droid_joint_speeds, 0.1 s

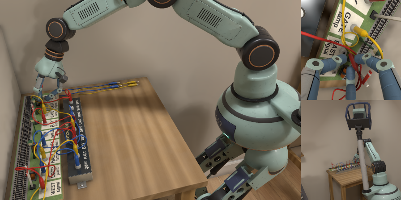R joints 17 43 66 21 41 -27, 680 -166 73, 41 7 -91, 91 -7 40, 18, tips 0 -17 146, 14 8 147, -15 9 146. Torso joints 193. Base. Camera 557 744 612, -24 -80 -55, -96 29 0

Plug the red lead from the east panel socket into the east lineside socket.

[-0.01, 0.04, -0.08, -0.02, 0.03, 0.03, 0.87, 0.000, 0.000, 0.000, 0.000, 0.000, 0.000, 0.000, 0.000, 0.000, 0.000, 0.000, 0.000, 0.00]
